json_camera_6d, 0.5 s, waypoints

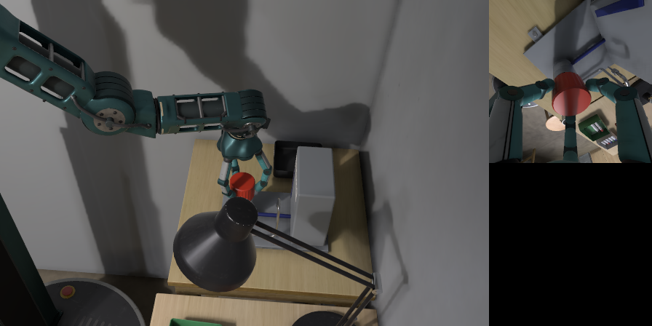R -5 49 1194, 5 82 58, 36 52 -77, 56, tips 0 -36 153, 31 18 153, -32 18 152. Base. Camera 1804, 3 -69 -72
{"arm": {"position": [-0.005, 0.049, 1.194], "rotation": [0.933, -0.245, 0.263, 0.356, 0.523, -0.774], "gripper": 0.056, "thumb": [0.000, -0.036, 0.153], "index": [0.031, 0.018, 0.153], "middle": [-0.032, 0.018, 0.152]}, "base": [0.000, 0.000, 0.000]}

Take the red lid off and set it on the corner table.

{"arm": {"position": [-0.005, 0.048, 1.191], "rotation": [0.593, -0.576, 0.562, 0.792, 0.291, -0.537], "gripper": 0.037, "thumb": [0.000, -0.001, 0.135], "index": [-0.011, -0.007, 0.125], "middle": [0.009, -0.006, 0.127]}, "base": [0.000, 0.000, 0.000]}
